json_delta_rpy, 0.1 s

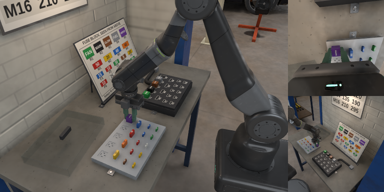R 541 -65 19, 0 0 -100, -98 18 0, 27. Base. Camera 279 631 653, 23 -79 -58, -96 -27 -1

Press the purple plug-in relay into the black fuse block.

{"arm": {"position": {"x": 0.2, "y": 0.0, "z": 8.9}, "grip": 0.00}}
